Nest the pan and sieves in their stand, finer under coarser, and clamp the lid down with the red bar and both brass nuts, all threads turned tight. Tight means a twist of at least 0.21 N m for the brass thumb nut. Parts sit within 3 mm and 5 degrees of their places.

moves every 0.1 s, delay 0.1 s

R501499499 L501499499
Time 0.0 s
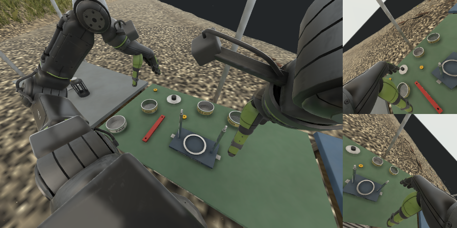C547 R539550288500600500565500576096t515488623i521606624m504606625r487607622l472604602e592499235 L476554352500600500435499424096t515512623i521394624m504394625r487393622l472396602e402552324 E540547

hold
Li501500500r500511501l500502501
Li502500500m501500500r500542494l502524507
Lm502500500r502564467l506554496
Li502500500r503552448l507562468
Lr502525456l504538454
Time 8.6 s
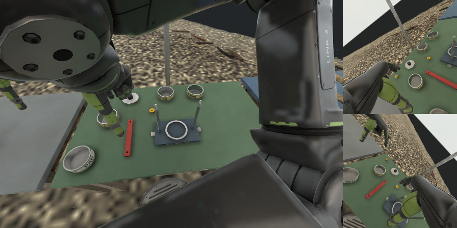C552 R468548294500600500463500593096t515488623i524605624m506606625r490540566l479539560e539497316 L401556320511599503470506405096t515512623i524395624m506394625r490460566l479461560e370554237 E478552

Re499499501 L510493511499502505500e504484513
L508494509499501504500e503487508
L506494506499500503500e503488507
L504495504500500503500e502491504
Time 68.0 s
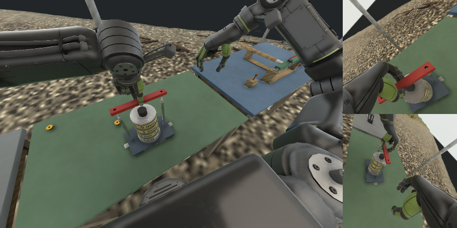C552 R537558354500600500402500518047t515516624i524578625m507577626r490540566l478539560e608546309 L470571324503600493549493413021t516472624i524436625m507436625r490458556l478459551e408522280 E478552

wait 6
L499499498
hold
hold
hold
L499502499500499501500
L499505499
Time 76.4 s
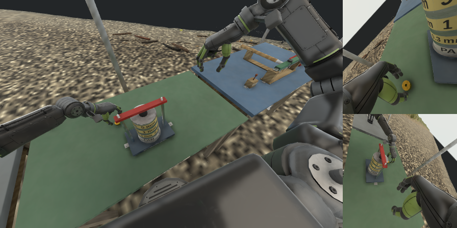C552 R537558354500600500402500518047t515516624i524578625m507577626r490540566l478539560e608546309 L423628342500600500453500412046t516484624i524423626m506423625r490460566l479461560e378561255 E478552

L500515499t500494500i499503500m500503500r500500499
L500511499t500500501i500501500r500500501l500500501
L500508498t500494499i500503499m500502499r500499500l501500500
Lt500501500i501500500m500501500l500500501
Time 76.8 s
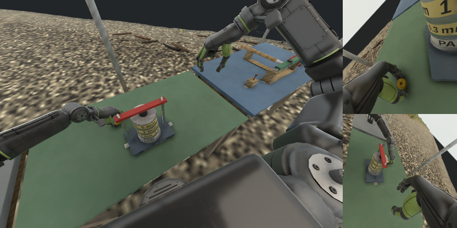C552 R537558354500600500402500518047t515516624i524578625m507577626r490540566l478539560e608546309 L423634342500600500453500412038t515479624i523426625m506426625r490460566l479461559e379565255 E478552

L499504498t500501500i500499500
Lt500502501m500499501
Lt500502500
L499503498t500497500i500504500m500505500
L499501498t500496500i500504500
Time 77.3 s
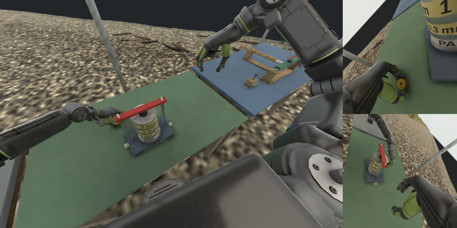C552 R537558355500600500402500518047t515516624i524578625m507577626r490540566l478539560e608546309 L423634342499600500453500412038t515479624i524426625m506426625r490459566l479461560e379565256 E478552

L499499498
Lt500495500i500504500m500505500
Lt500495500i500504500m500505500
Li500504500m500505500
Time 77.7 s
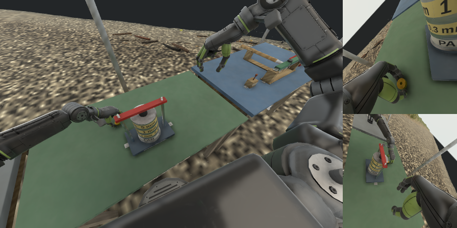C552 R537558355500600500402500518047t515516624i524578625m507577626r490540566l478539560e608546309 L423633342499600500453499412031t515477624i524431625m506432625r490459566l479461560e379565256 E478552

Lt499500500i500504500m500499500
Lt500498499i500499500m500501499
Lt500492499i500501500m500504499r500500499l500500499
Lt501487497i499504499m500506498r500500497l501500497
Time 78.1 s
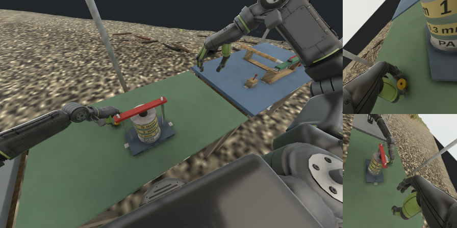C552 R537558354500600500402500518047t515516624i524578625m507577626r490540566l478539560e608546309 L423633341500600500453500412028t515477625i524434625m506433625r490459566l479461560e379565255 E478552

L500497499t501488498
L500487499t501488497i499505499m500506498r500500497
L501475499r500500497l501500497e497486500
L507462498501504500500i499506498
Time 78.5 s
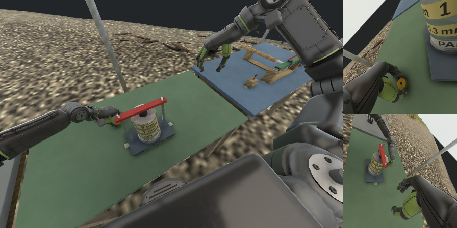C552 R537558354500600500402500518047t515516624i524578625m507577626r490540566l478539560e609546309 L423632341500600500453500412026t515474624i523433625m506434625r490460563l479461557e378564255 E478552

L515454497500508500500t501488497m500507497r500500497
L523450497500512500500t501486497i499507498m499508497r500500497l500500498
L528454496500514500500l500500498
Re499500501 L531456496500516499500r500499497l500500498e507482513
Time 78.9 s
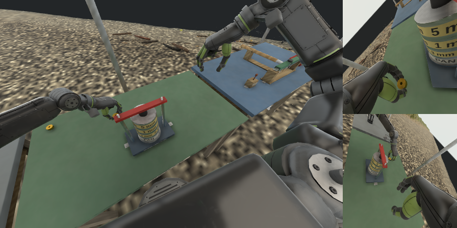C552 R537557354500600500402500518047t515516624i524578625m507577626r490540566l478539560e608546309 L429614341499600500444500417025t515474624i523434625m506435625r490460560l479461554e378556256 E478552

L532457496500516499500m500507498l500499498
L533458495500517500500
L534459495499518500500
L535459495499518500500r499499499l500499499
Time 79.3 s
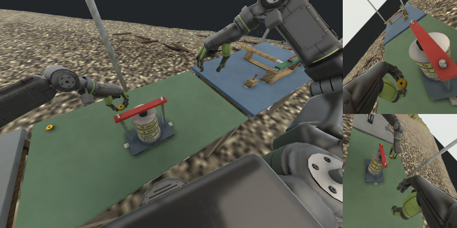C552 R537558354500600500402500518047t515516624i524578625m507577626r490540566l478539560e608546309 L443596339500600501426500433025t515474624i523433625m506435625r491459557l479460552e381549262 E478552

L535461495500518500500
L536462495500518500500e521482521
L537462495500518500500
L539464495500518500500
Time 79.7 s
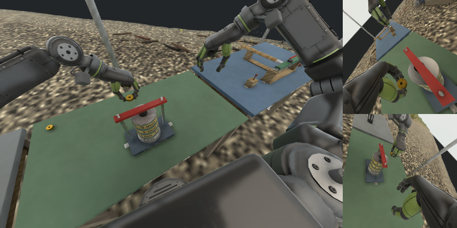C552 R537558354500600500402500518047t515516624i524578625m507577626r490540566l478539560e608546309 L458579337500600500410500456025t515474624i523433625m506435625r490458556l478459551e389542271 E478552

L541467495500518499500
L544475495500517499500
L546485495500516500500
L539499496500516500500e533498519
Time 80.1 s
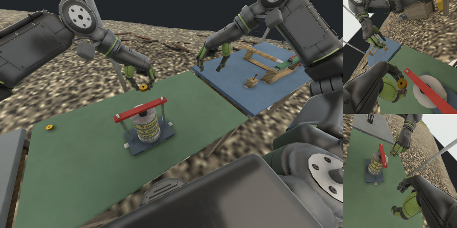C552 R537557354500600500402500518047t515516624i524578625m507577626r490540566l478539560e608546309 L476565336500600500402500481025t515474624i523433625m506435625r490458556l478459551e402536281 E478552

L528511497500515500500
L514518498500511500500
L504519498
L499511499501501499500
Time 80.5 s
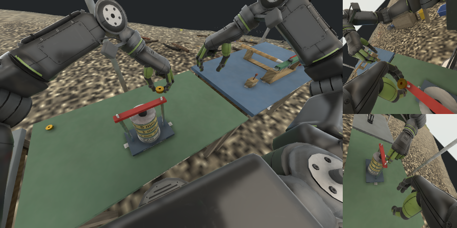C552 R537557354500600500402500518047t515516624i524578625m507577626r490540566l478539560e608546309 L489569335499600500400499503025t515474624i523433625m506435625r490458556l478459551e413538288 E478552

hold
L499499499
L499499499500500500500
hold
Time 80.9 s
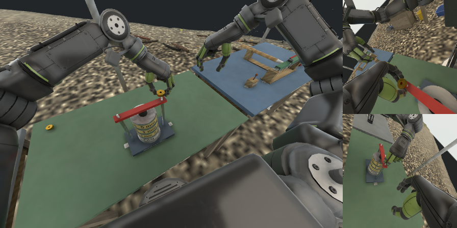C552 R537557354500600500402500518047t515516624i524578625m507577626r490540566l478539560e608546309 L489572335500600500400500504025t515474624i523433625m506435625r490458556l478459551e413540288 E478552

hold
hold
L500502499
L501505500t500487496r500499500l500499500
L501506500
